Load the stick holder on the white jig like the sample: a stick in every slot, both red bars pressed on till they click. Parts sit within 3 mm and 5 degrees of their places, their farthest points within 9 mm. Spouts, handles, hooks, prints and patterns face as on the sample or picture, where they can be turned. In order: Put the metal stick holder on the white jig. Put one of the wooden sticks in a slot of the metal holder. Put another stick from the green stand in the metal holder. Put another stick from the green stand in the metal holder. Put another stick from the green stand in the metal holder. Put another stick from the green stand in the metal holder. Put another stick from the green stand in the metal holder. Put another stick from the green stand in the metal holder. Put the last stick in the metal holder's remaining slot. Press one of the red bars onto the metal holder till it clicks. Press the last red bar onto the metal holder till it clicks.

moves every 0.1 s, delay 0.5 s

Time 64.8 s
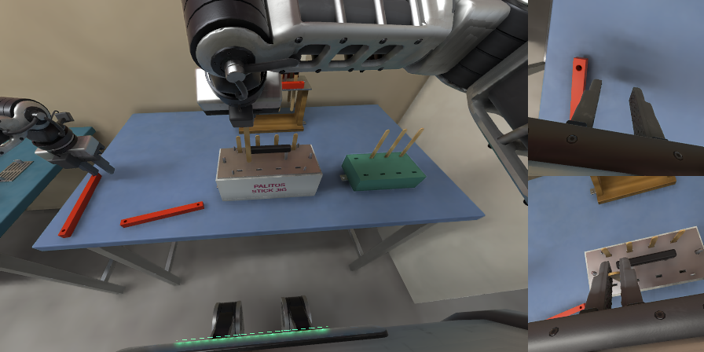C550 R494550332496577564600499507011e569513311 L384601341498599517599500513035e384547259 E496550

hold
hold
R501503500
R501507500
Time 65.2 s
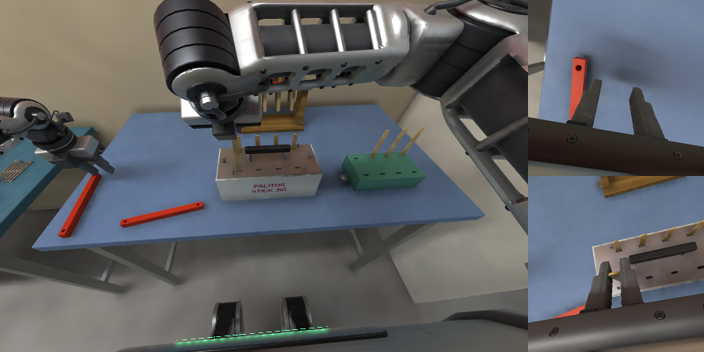C550 R489555331496577564600500507011e562516312 L384601341498599517599500513035e384547259 E496550

R500510500
R500514500
R500523500
R500532500
R500538500500499501500
R500537500
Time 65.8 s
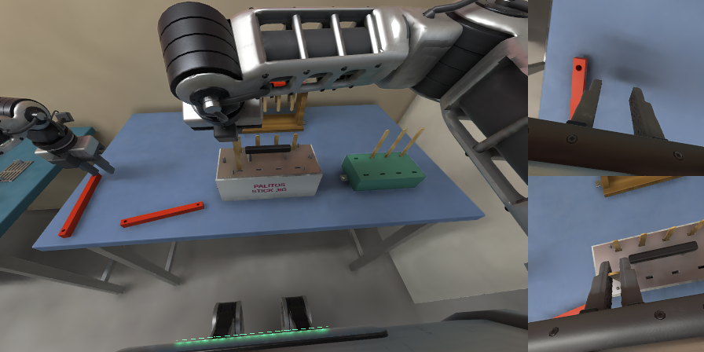C550 R490556331496577564600500507011e562516313 L384601341498599517599500513035e384547259 E496550

R500528500
R500518500
R500508500
R500502500
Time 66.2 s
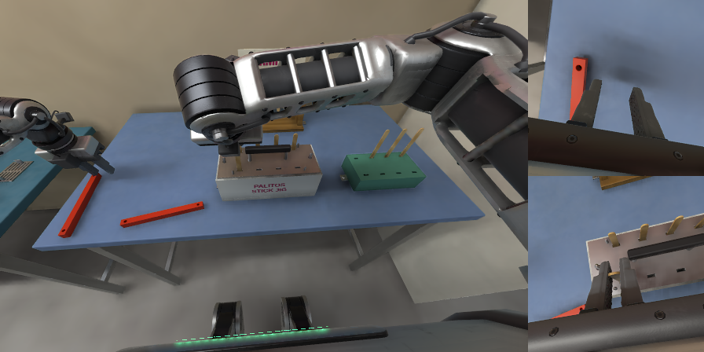C550 R490566331496577564600500507011e562522313 L384601341498599517599500513035e384547259 E496550

hold
hold
R500500500500500500517
hold
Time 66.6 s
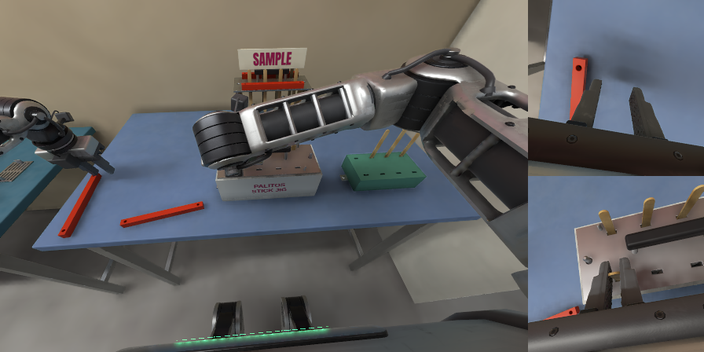C550 R490579331495577564600501508011e562529314 L384601341498599517599500513035e384547259 E496550

hold
hold
R500496498
R500490496
R502480493
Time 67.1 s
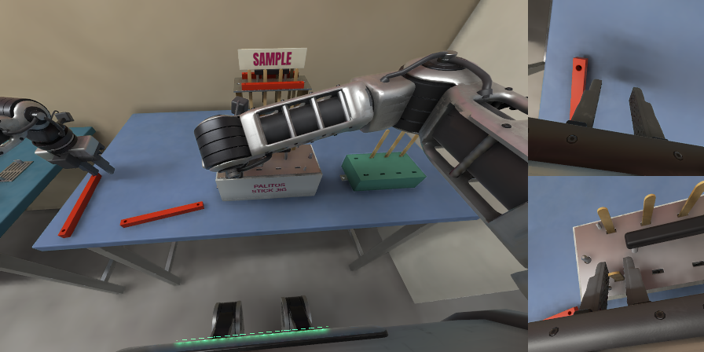C550 R490579331495577564600501508028e562529314 L384601341498599517599500513035e384547259 E496550

R507469489e505481499
R518467491e517479498
R534475499
R546486506499500500500
R551495510
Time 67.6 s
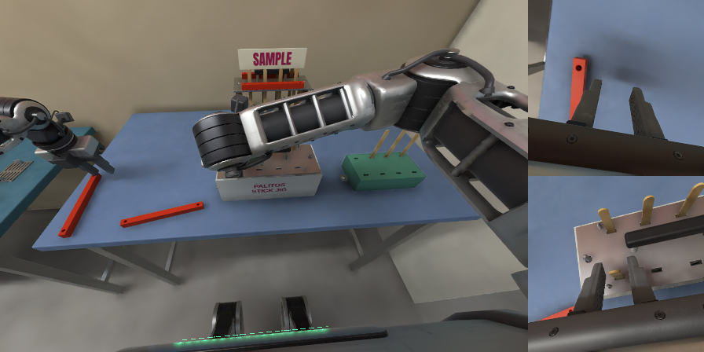C550 R490577331495577564600501508028e562528314 L384601341498599517599500513035e384547259 E496550

R551500512
R551501513
R551501513499501499500
R551500513e549501468
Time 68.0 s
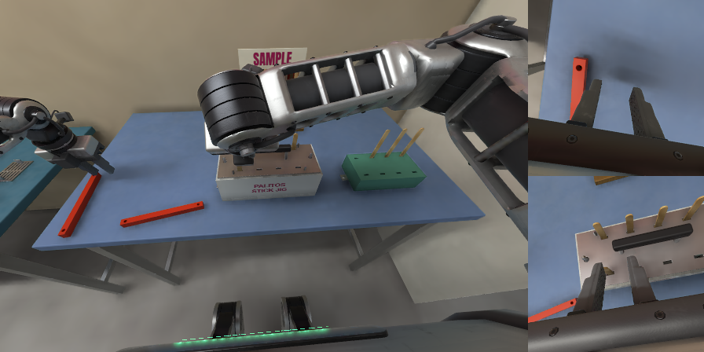C550 R498565328495577564600501508028e571521313 L384601341498599517599500513035e384547259 E496550

R551500513e547501463
R551500513e543505460
R551501513e538505458
R552500513
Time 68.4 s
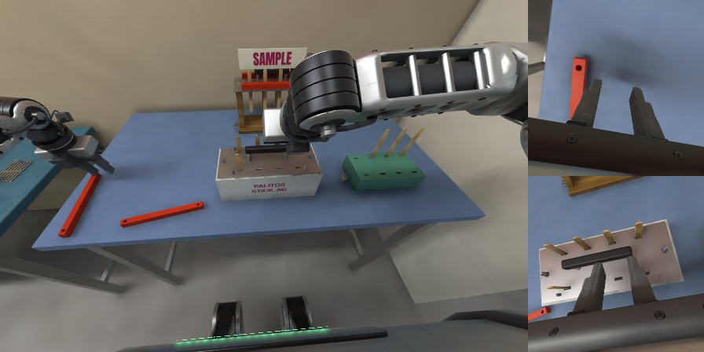C550 R520563333494577563600501508028e596522305 L384601341498599517599500513035e384547259 E496550

R552500513
R551500513499500500500
R551500513
R551501513
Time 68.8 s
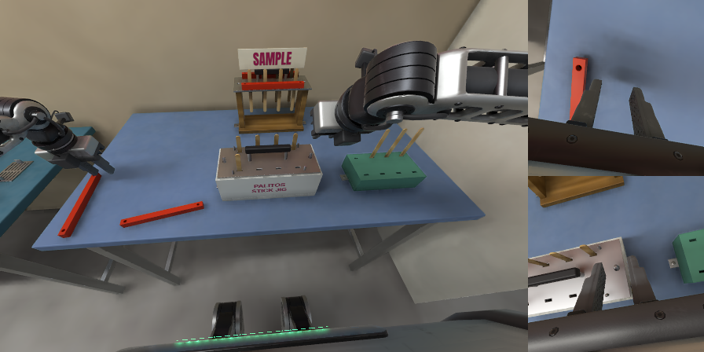C550 R543564338495578563600500507028e616524289 L384601341498599517599500513035e384547259 E496550

R549504513
R546509515
R534520517
R516532517
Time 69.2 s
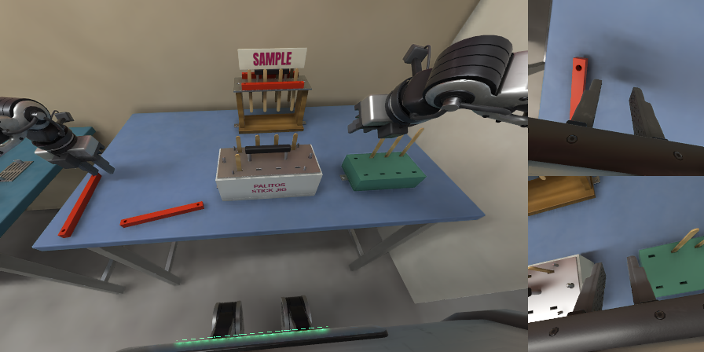C550 R566564344495578562600501507028e629526271 L384601341498599517599500513035e384547259 E496550

R503533514
R499525510
R499514505
hold
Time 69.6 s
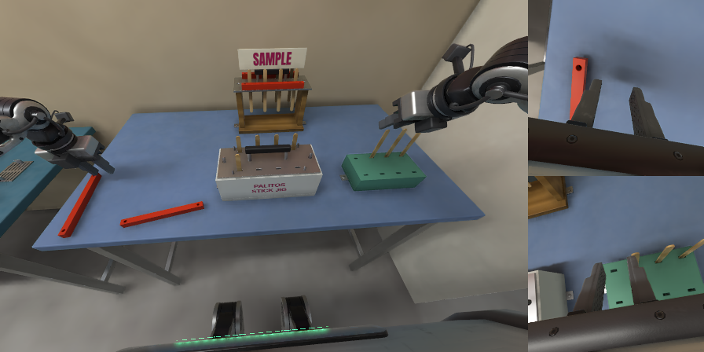C550 R587566350495578562600501507028e633528259 L384601341498599517599500513035e384547259 E496550

R500501500
R500500500
hold
R500499500500500500472
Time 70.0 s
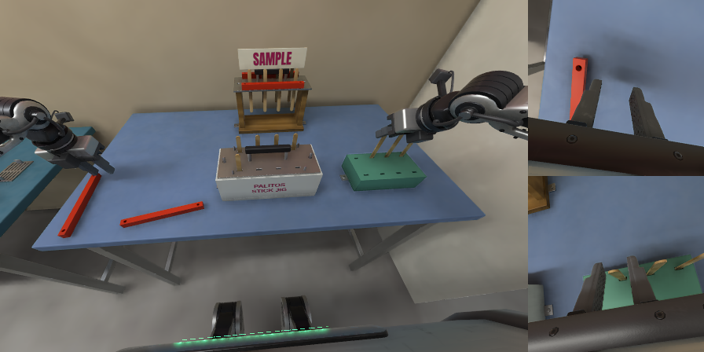C550 R591578356495578562600501507028e632530261 L384601341498599517599500513035e384547259 E496550

hold
R500500500
hold
R500496500
R500489500
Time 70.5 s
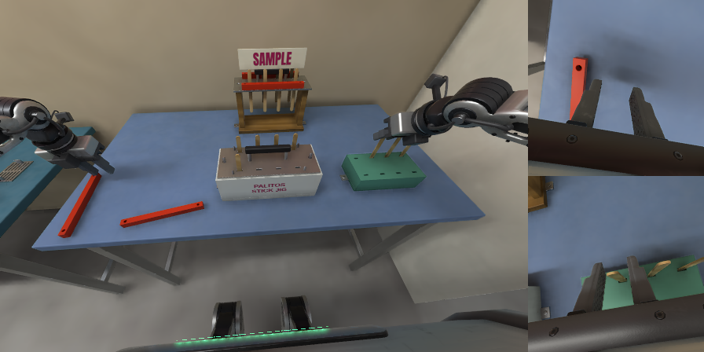C550 R591580357495578562600500507028e632530262 L384601341498599517599500513035e384547259 E496550

R500477500
R500465500
R498455499
R494450498e498488505 Le500500501
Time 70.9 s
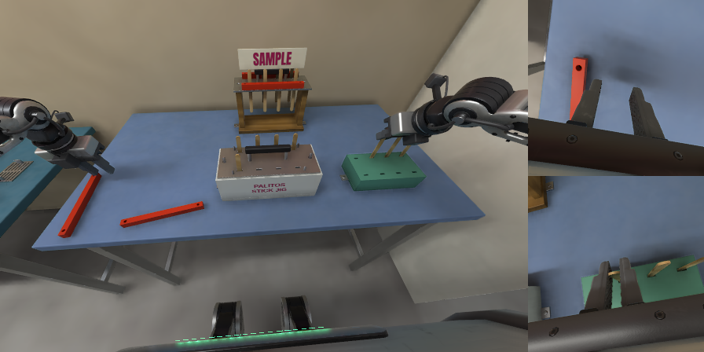C550 R591580357495578562600500507011e632530262 L384601341498599517599500513035e384547259 E496550

R484454494
R470464487
R459479482
R453491481
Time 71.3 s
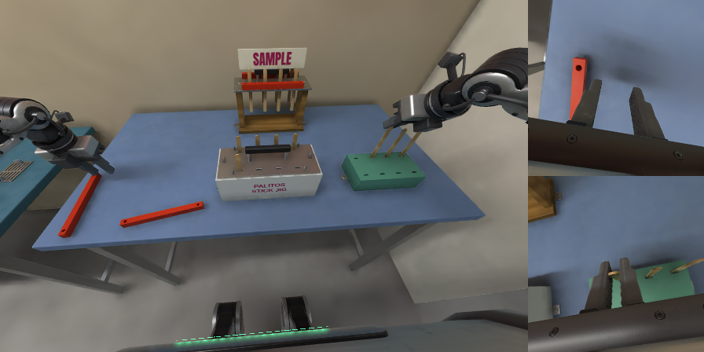C550 R591568357495578562600500507011e632529261 L384601341498599517599500513035e384547259 E496550

R451498480501500500500
R451500479
R450500479e482487529
R450500481
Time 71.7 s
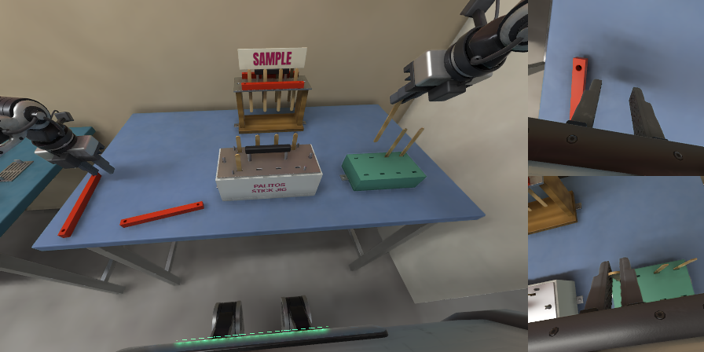C550 R582549353495578562600500507011e631524265 L384601341498599517599500513035e384547259 E496550

R449500483500500500500
R448501485
R448501487
R447500490e454486535
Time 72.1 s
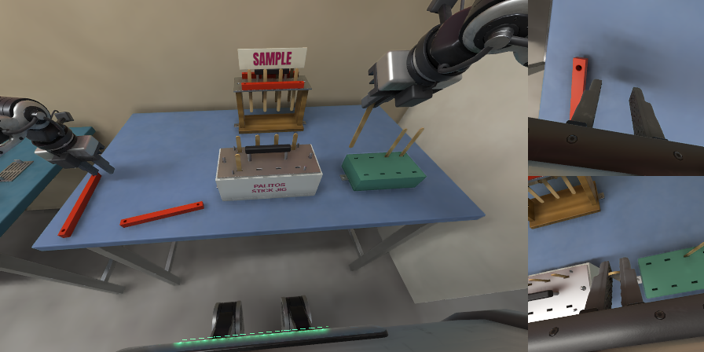C550 R560548343495578563600500507011e626521274 L384601341498599517599500513035e384547259 E496550

R447500493e450486531
R446500495e447489527
R449503496e448494522
R454508497e453497516
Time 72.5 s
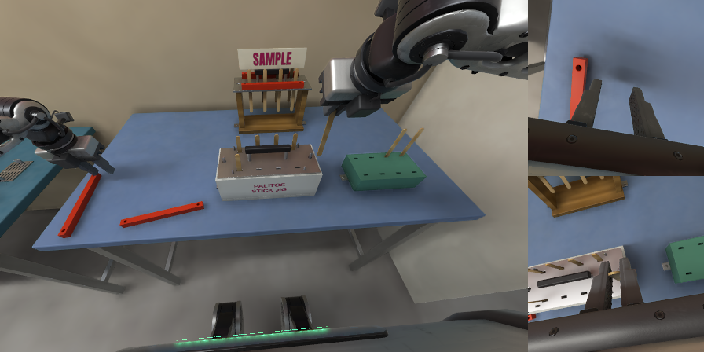C550 R538548336496577563600500507011e613516290 L384601341498599517599500513035e384547259 E496550

R467512498e466501510
R484515499e484507506
R495513499
hold
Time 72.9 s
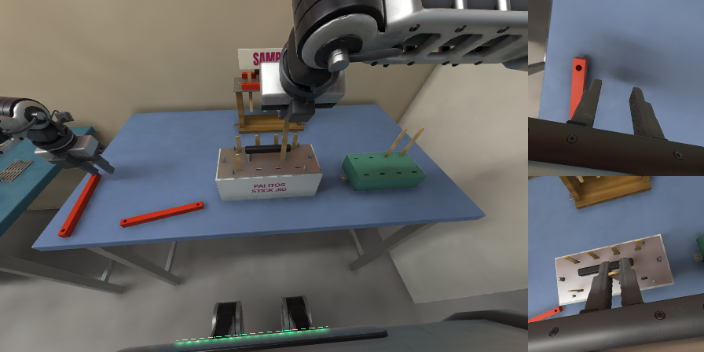C550 R514548333496578563600500507011e591510305 L384601341498599517599500513035e384547259 E496550

R500501500
hold
hold
R501503500501500500500
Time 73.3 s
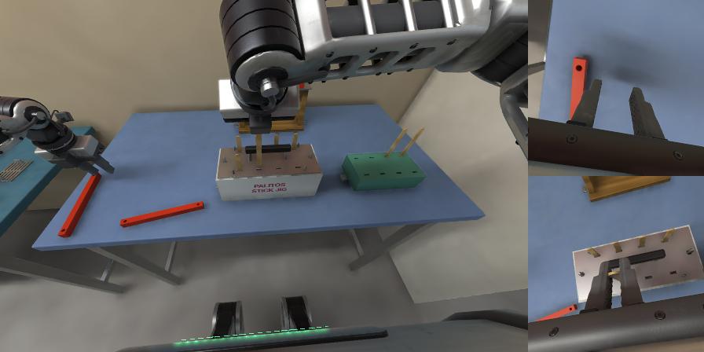C550 R503554332496578563600500507011e576511310 L384601341498599517599500513035e384547259 E496550

R501507500
R500510500
R500513500
R500524500
R500533500
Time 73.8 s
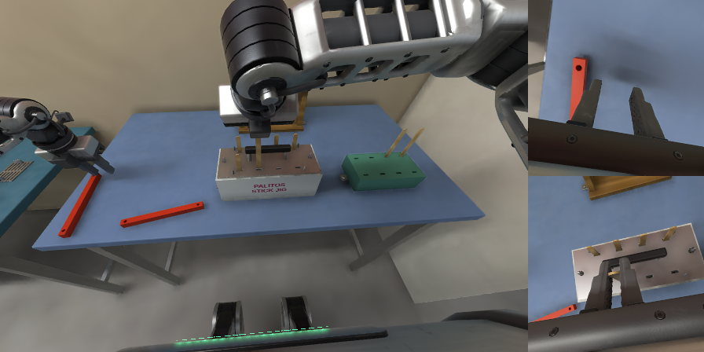C550 R502555332495578563600500507011e576512310 L384601341498599517599500513035e384547259 E496550

R500537500
R500536500
R500528500
R500518500
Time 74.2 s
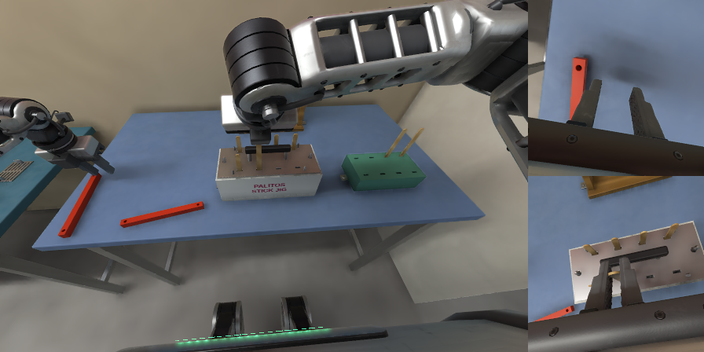C550 R503559332496577564600500507011e576514311 L384601341498599517599500513035e384547259 E496550

R500508500
hold
R500500500
hold
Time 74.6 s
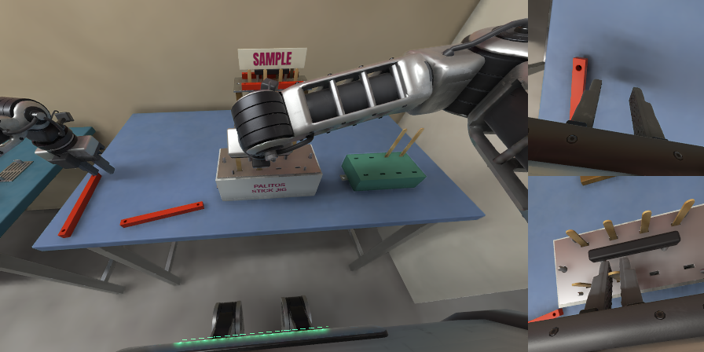C550 R503574332495577564600500507011e575522312 L384601341498599517599500513035e384547259 E496550

R500500500500500500517
hold
hold
hold
R500499499
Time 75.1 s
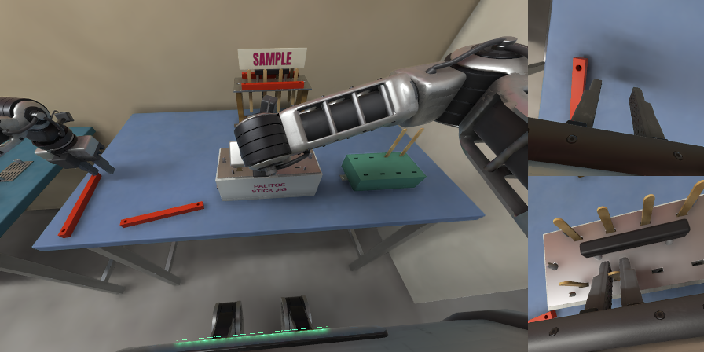C550 R503579332495577564600500507011e575525312 L384601341498599517599500513035e384547259 E496550

R500493497e501493500
R501485495e501488499
R504475491e505484498
R511467489
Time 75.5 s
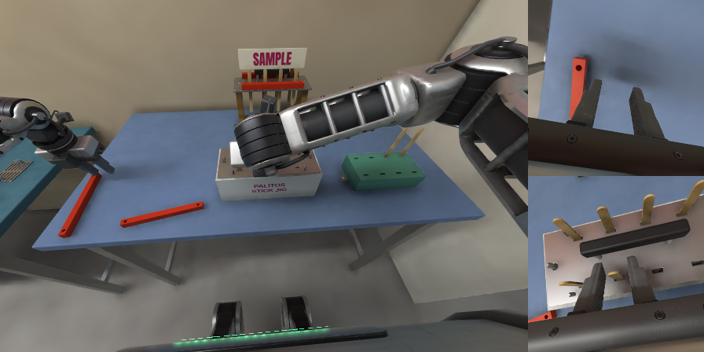C550 R503579332495577564600500507028e575525312 L384601341498599517599500513035e384547259 E496550

R526470495
R540481502
R548491508
R551497512
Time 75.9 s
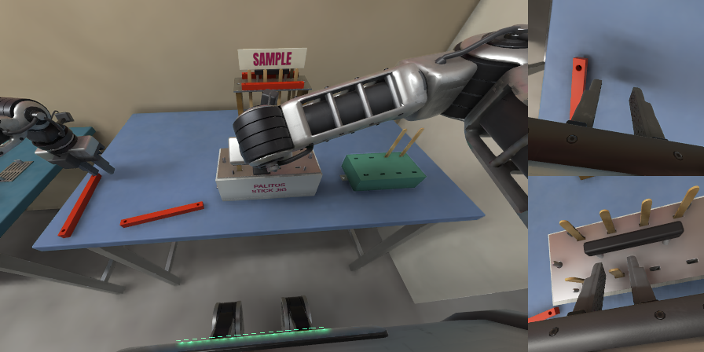C550 R503574331495577564600500507028e575522312 L384601341498599517599500513035e384547259 E496550

R551500513e555504467
R551501513499500500500e551504462
R551500513
R551500513
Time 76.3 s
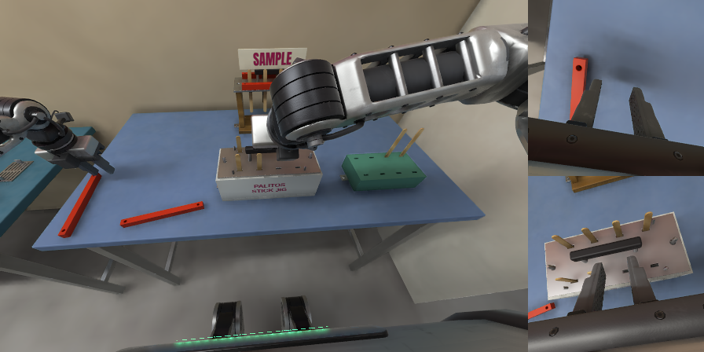C550 R516564329495577564600500507028e587517308 L384601341498599517599500513035e384547259 E496550

R551501513
R551501513
R551500513
R551500513
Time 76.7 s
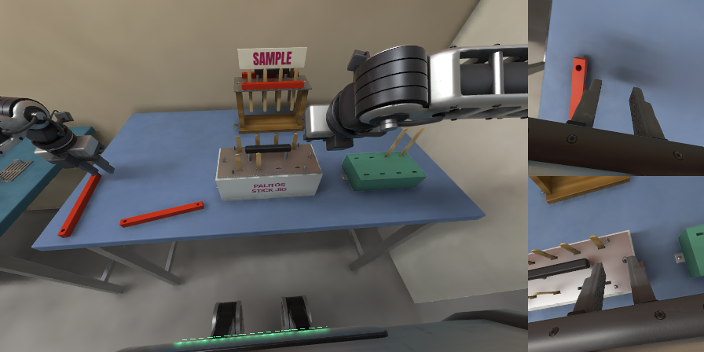C550 R539563335495577563600500508028e611519294 L384601341498599517599500513035e384547259 E496550

R551500513
R551500513
R551500513499500500500
R551502513
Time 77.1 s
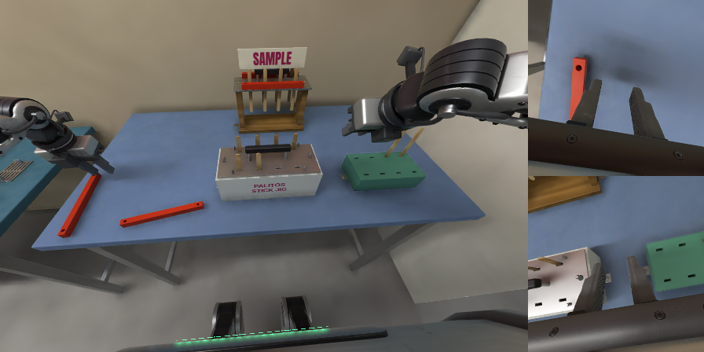C550 R561563341495578563600500507028e626523275 L384601341498599517599500513035e384547259 E496550

R548507514
R541514516500500499500
R525526517
R508535516
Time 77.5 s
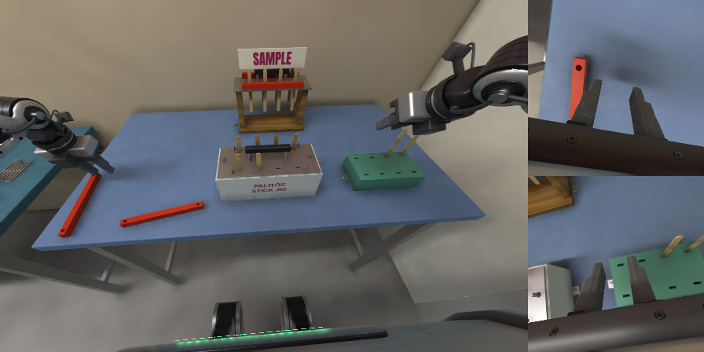C550 R584564347495578563600501507028e633527259 L384601341498599517599500513035e384547259 E496550

R500530512
R499519507
R499509503
hold
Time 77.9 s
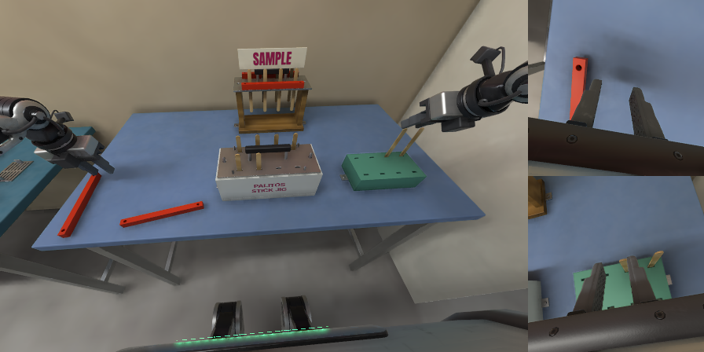C550 R603568353495578562600501507028e634528253 L384601341498599517599500513035e384547259 E496550

hold
hold
R500500500500500500472
hold
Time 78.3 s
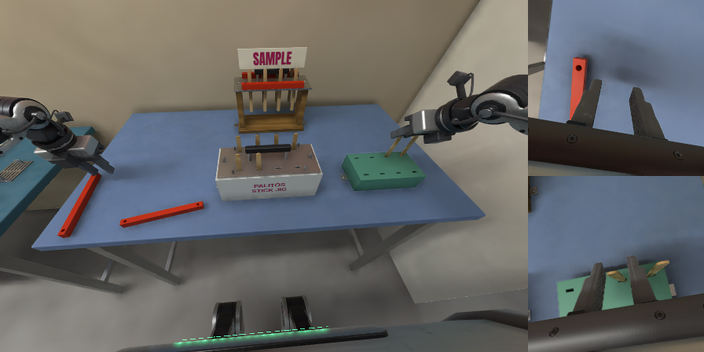C550 R604579358495578562600500508028e633529257 L384601341498599517599500513035e384547259 E496550

hold
hold
R500496500
R500489500
R500477500
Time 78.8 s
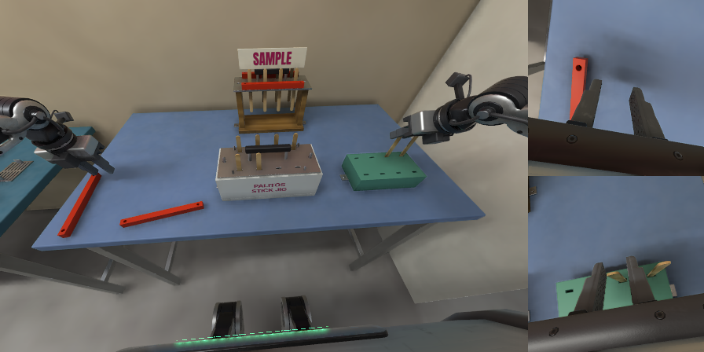C550 R603580358495578562600500508012e633529257 L384601341498599517599500513035e384547259 E496550

R500465500
R498455499e500491501 Le500500501
R494450498
R484454495
R470465489500500500500
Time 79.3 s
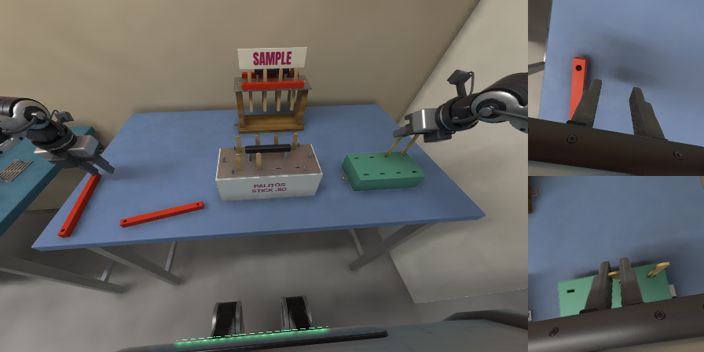C550 R603577358495578562600500508011e633529257 L384601341498599517599500513035e384547259 E496550

R459478486
R453490483
R450497483501500500500
R449500483e493490518
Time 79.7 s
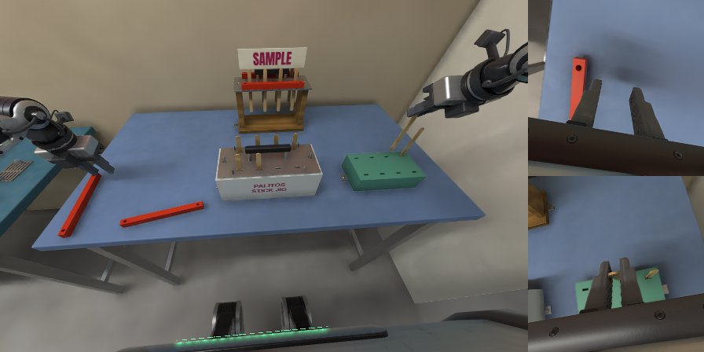C550 R602559358495578562600500507011e633526258 L384601341498599517599500513035e384547259 E496550

R449501482
R450500482
R450500482
R449501482500500501500
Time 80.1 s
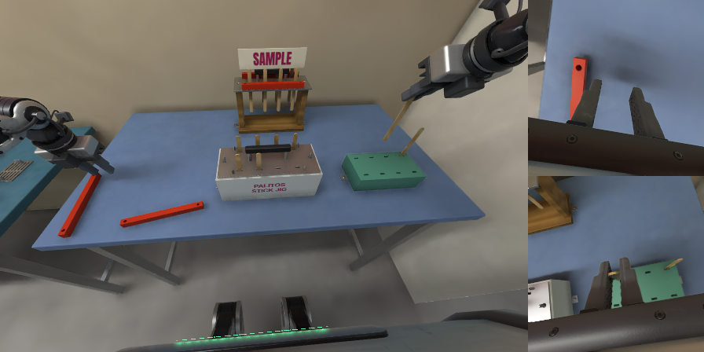C550 R586548351495578562600500507011e632523262 L384601341498599517599500513035e384547259 E496550

R449501484
R449500487e466482537
R448500489e459481537
R447500492e453484536
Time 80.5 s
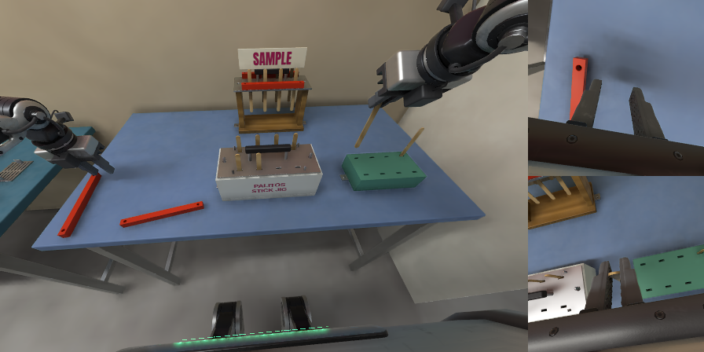C550 R564548344496577563600500507011e627519272 L384601341498599517599500513035e384547259 E496550

R449503495e453490532
R455508496e456493525
R468513497
R484515499
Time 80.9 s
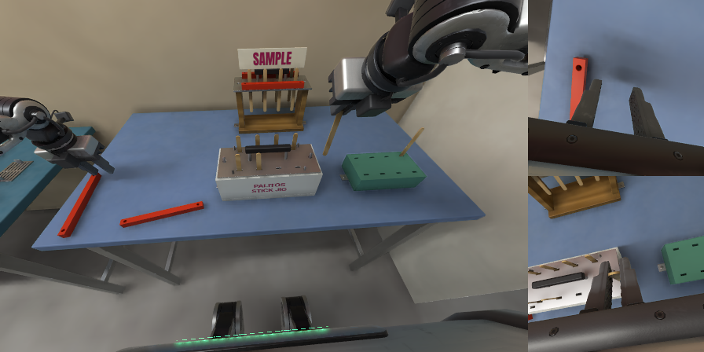C550 R541548336495577563600500507011e615512288 L384601341498599517599500513035e384547259 E496550

R495512500
R499506500
hold
hold
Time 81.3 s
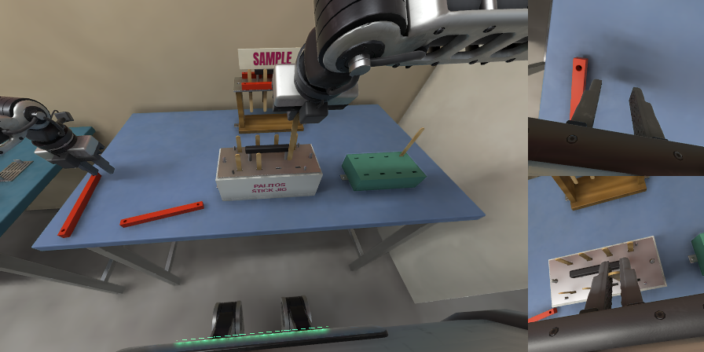C550 R520550334496577563600500507011e594507302 L384601341498599517599500513035e384547259 E496550

R501500500
R501502500501500500500
R501505500
R500508500
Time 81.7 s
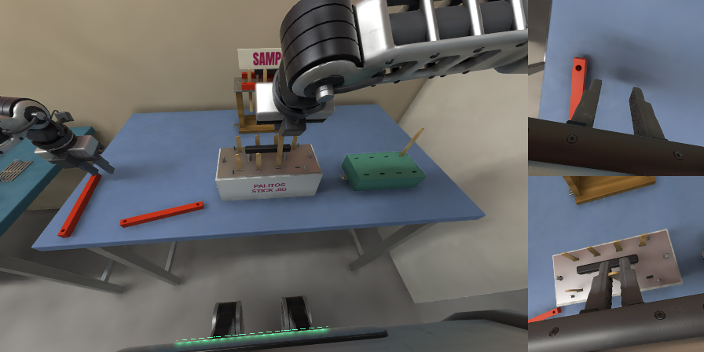C550 R515555333495577563600500507011e590509305 L384601341498599517599500513035e384547259 E496550

R500510500
R500518499
R500529500
R500536500
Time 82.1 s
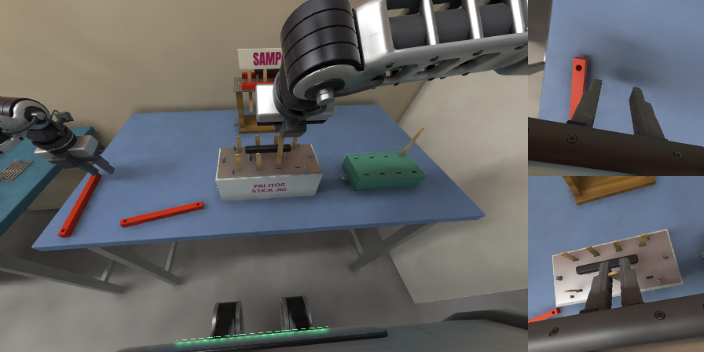C550 R515555333495577564600500507011e590509305 L384601341498599517599500513035e384547259 E496550

R500538500
R500533500e497516504
R500523500e497508502
R500512500e499506501
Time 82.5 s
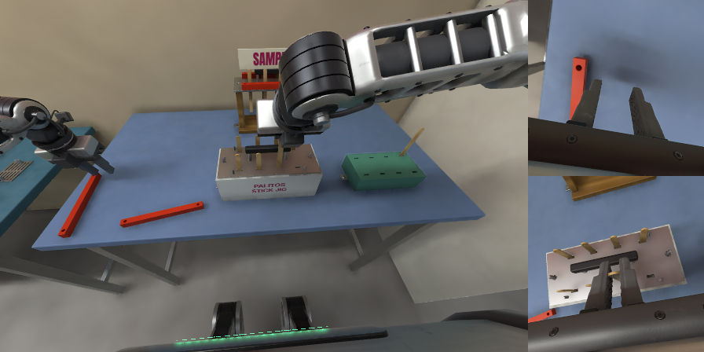C550 R515562333495577564600500507011e590512306 L384601341498599517599500513035e384547259 E496550

R500505500e499502500
Re499500500
hold
hold
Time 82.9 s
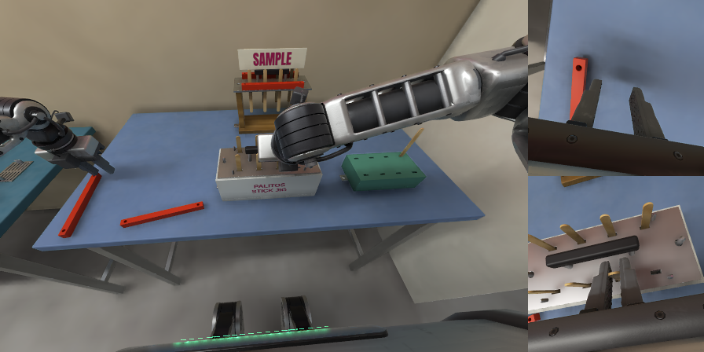C550 R515577333495577564600500507011e588521308 L384601341498599517599500513035e384547259 E496550

R501500500500500499517
hold
R500500500500500500500
hold
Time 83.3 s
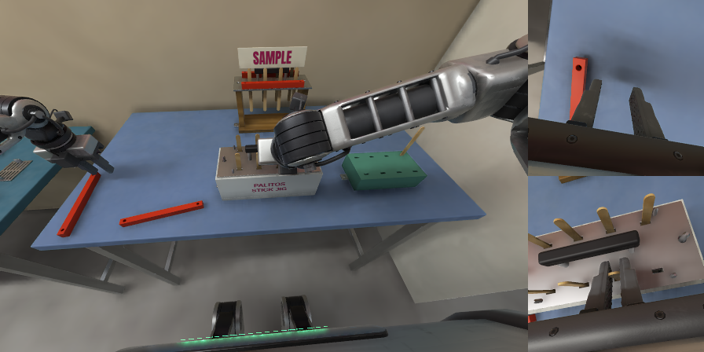C550 R515579333495577564600500507011e588521308 L384600341498599517599500513035e384547259 E496550

R500496499
R500490496
R502480492
R506469489
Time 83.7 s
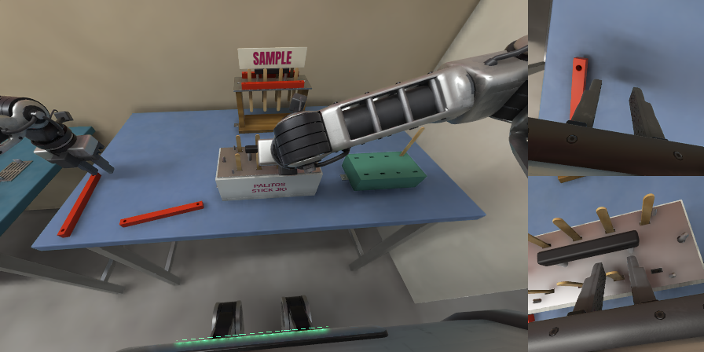C550 R516579333496577564600500507028e588521308 L384601341498599517599500513035e384547259 E496550

R518468492
R534476499
R545486506e549496470
R549494510e550502464
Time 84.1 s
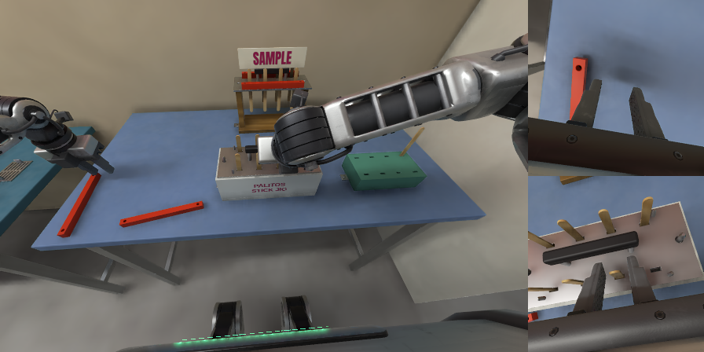C550 R516576332496577564600500507028e588520308 L384601341498599517599500513035e384547259 E496550

R550499512499500500500e547509460
R551501513e543511456
R551501513
R551500512
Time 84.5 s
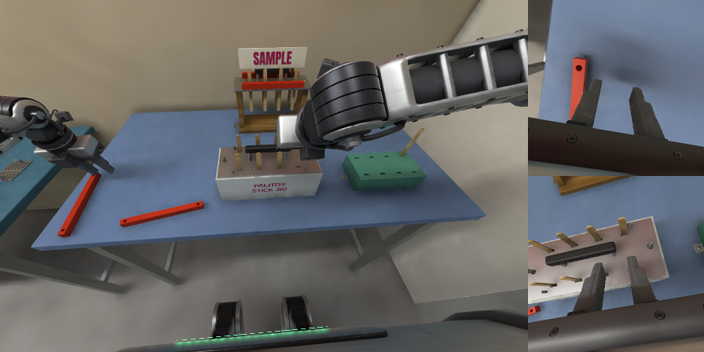C550 R526564330495577564600500507028e598515302 L384601341498599517599500513035e384547259 E496550

R551500512
R551500513
R551501513
R551500513
